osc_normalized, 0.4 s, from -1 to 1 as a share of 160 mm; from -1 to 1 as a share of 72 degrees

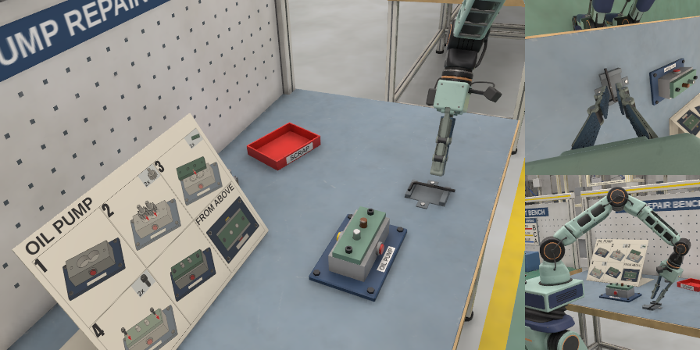R 365 -315 60, -1 49 -87, -3 87 49, 17. Base. Camera 194 620 702, 47 -68 -57, -86 -50 -11

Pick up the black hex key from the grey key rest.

[0.003, -0.001, -0.068, 0.006, 0.002, -0.008, 0.75, 0.000, 0.000, 0.000]
